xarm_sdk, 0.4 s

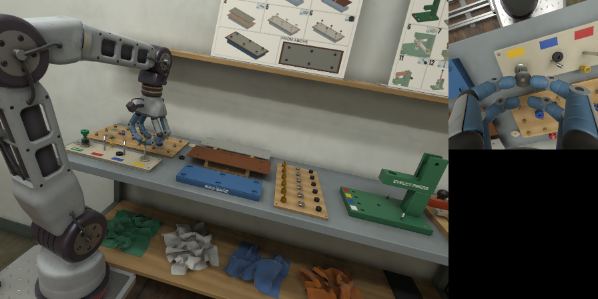R 561 -61 58, 0 2 -100, 24 97 2, 20, tips 18 -18 131, 18 18 131, -18 14 129, -18 -14 129. Base. Camera -172 -417 379, 92 14 -36, 21 -97 15
arm.set_servo_cartesian([561.0, -61.0, 57.8, 179.0, -0.5, 166.0])
arm.set_gripper_position(133)
arm.move_thumb(18.4, -17.8, 130.9)
arm.move_index(18.4, 17.9, 130.9)
arm.move_middle(-18.4, 13.8, 129.1)
arm.move_ring(-18.4, -13.7, 129.1)
base.move(0.0, 0.0, 0.0)

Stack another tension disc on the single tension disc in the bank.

arm.set_servo_cartesian([560.7, -65.6, 55.4, 179.6, -0.3, 165.5])
arm.set_gripper_position(33)
arm.move_thumb(18.4, -12.9, 128.6)
arm.move_index(18.4, 13.1, 128.9)
arm.move_middle(-18.4, 13.0, 129.2)
arm.move_ring(-18.4, -12.9, 129.2)
base.move(0.0, -0.3, 0.0)
